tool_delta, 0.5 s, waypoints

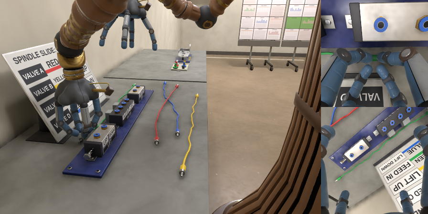R -134 146 1048, -8 99 -14, -100 -8 3, 195, tips 0 -110 179, 109 0 179, 0 109 179, -109 0 179. L -260 379 725, 1 100 -1, 57 -1 -82, 21, tips 0 22 176, 19 0 175, 0 -19 175, -19 0 175. Base. Camera 414, 0 38 93, 100 0 0

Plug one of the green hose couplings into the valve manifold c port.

R500500500500500500500 L500499517501499500510t500503503i506500504m500495504r495500504 B500500500
